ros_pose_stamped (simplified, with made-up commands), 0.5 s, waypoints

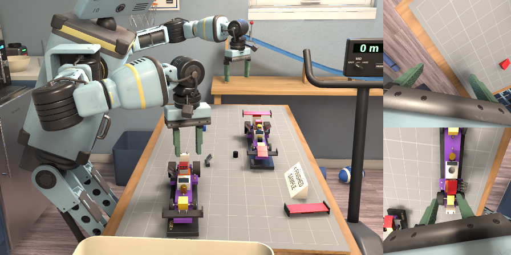R 361 -493 120, 0 0 -100, -98 -20 0, 45. L 604 260 143, 0 0 -100, -80 -59 0, 110. Base. Camera 334 -1452 528, 4 94 -34, 100 -4 -1
right_pose: {position: {x: 0.3615, y: -0.4931, z: 0.1197}, orientation: {x: 0.775, y: -0.632, z: 0.001, w: 0.001}}
right_gripper: {position: 0.0447}
left_pose: {position: {x: 0.6039, y: 0.2604, z: 0.1425}, orientation: {x: -0.893, y: 0.450, z: -0.001, w: 0.001}}
left_gripper: {position: 0.1098}
base: {forward: 0.0000, left: 0.0000, turn_left: 0.000}

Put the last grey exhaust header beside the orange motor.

right_pose: {position: {x: 0.3944, y: -0.4245, z: 0.1133}, orientation: {x: 0.943, y: -0.332, z: 0.002, w: 0.001}}
left_pose: {position: {x: 0.6040, y: 0.2605, z: 0.1423}, orientation: {x: -0.893, y: 0.450, z: -0.001, w: 0.000}}
